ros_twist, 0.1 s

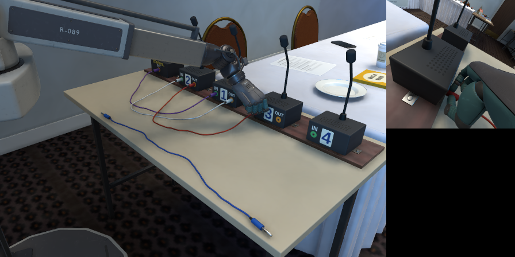R 806 7 33, 22 8 -97, 35 -94 0, 0, tips 14 38 105, 19 57 104, 7 33 70, -8 29 64, -17 31 56. Base. Camera 230 -865 549, 32 81 -49, 93 -37 -1

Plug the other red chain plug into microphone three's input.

twist: {linear: {x: -0.028, y: -0.010, z: -0.003}, angular: {x: -0.04, y: 0.00, z: 0.01}}
gripper: {position: 0.000}
thumb: {thumb_x: -0.033, thumb_y: -0.085, thumb_z: 0.074}
index: {index_x: -0.025, index_y: 0.100, index_z: 0.078}
middle: {middle_x: 0.000, middle_y: 0.000, middle_z: 0.000}
ring: {ring_x: 0.000, ring_y: 0.000, ring_z: 0.000}
little: {little_x: 0.000, little_y: 0.000, little_z: 0.000}
cmd_vel: {linear: {x: 0.000, y: 0.000}, angular: {z: 0.00}}
